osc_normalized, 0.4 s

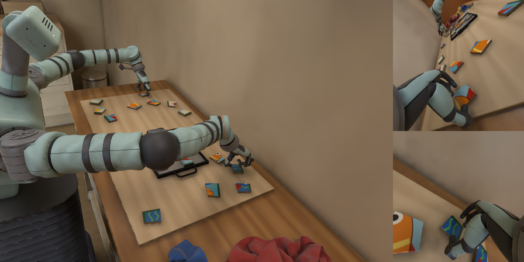R 727 -300 28, 0 0 -100, 93 -38 0, 28, tips 13 11 91, 13 68 91, 6 36 63. L 626 393 27, 0 0 -100, -33 94 0, 29, tips 13 -11 91, 13 -68 92, 5 -37 63. Base. Camera 194 -817 627, 46 70 -54, 86 -49 10

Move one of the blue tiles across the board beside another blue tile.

[-0.004, 0.002, -0.060, -0.014, 0.002, 0.014, 0.31, 0.000, 0.000, 0.000, 0.000, 0.000, 0.000, 0.000, 0.000, 0.000, 0.000, 0.000, 0.000, 0.000, 0.000, 0.000, 0.28, 0.000, 0.000, 0.000, 0.000, 0.000, 0.000, 0.000, 0.000, 0.000, 0.000, 0.000, 0.000]
